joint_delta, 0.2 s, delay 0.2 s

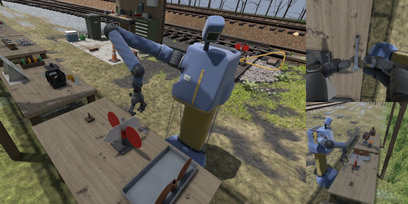R joints 121 46 -128 139 -65 4 -4, 514 -241 142, -1 0 -100, -100 -2 1, 31, tips 0 -27 158, 15 26 160, -15 26 160. Torso joints 624. Base. Camera 1203 503 945, -63 -54 -56, -68 73 6

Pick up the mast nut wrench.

R414505509486501421485501t500499500i500500501m500500500 B500500500
